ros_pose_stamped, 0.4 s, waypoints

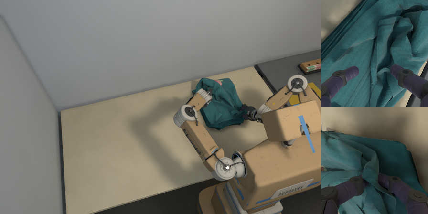R 456 -93 62, 71 6 -70, -71 0 -71, 1, tips 0 -11 144, 0 7 144. L 583 89 115, 48 -43 -76, 56 -51 65, 44, tips 0 30 146, 0 -30 147. Base. Camera -339 654 1409, 58 -15 -80, -28 -96 -3
right_pose: {position: {x: 0.4556, y: -0.0932, z: 0.0619}, orientation: {x: -0.660, y: 0.646, z: -0.251, w: 0.291}}
right_gripper: {position: 0.0014}
right_thumb: {thumb_x: 0.0000, thumb_y: -0.0105, thumb_z: 0.1438}
right_index: {index_x: 0.0000, index_y: 0.0074, index_z: 0.1438}
left_pose: {position: {x: 0.5831, y: 0.0889, z: 0.1150}, orientation: {x: 0.858, y: 0.379, z: 0.143, w: 0.316}}
left_gripper: {position: 0.0438}
left_thumb: {thumb_x: 0.0000, thumb_y: 0.0304, thumb_z: 0.1462}
left_index: {index_x: 0.0000, index_y: -0.0300, index_z: 0.1467}
base: {forward: 0.0000, left: 0.0000, turn_left: 0.000}

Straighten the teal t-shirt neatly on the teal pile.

right_pose: {position: {x: 0.4555, y: -0.0936, z: 0.0616}, orientation: {x: -0.660, y: 0.646, z: -0.250, w: 0.291}}
right_gripper: {position: 0.0000}
right_thumb: {thumb_x: 0.0000, thumb_y: 0.0131, thumb_z: 0.1302}
right_index: {index_x: 0.0000, index_y: -0.0247, index_z: 0.1219}
left_pose: {position: {x: 0.6013, y: 0.0657, z: 0.1020}, orientation: {x: 0.862, y: 0.417, z: 0.148, w: 0.248}}
left_gripper: {position: 0.0347}
left_thumb: {thumb_x: 0.0000, thumb_y: 0.0280, thumb_z: 0.1467}
left_index: {index_x: 0.0000, index_y: -0.0272, index_z: 0.1463}
